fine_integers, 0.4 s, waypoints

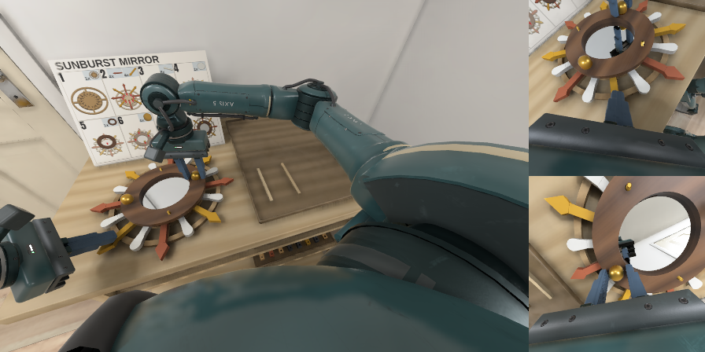R 476 -103 851, 0 0 -100, 55 84 0, 32. L 422 113 836, 31 -65 -70, -94 -13 -30, 0. Base. Head -37 46. Camera 93 -49 1189, 56 -42 -72, -61 -80 0
47649,-10263,85067,-8978,-30066,-4,3198,42203,11266,83581,19021,-18806,10656,0,0,0,0,-6502,7992

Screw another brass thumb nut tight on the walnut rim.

47613,-10326,84946,5726,-30847,36,3198,42127,11326,83192,19065,-18835,10527,45,-7,-9,-2,-6496,7988
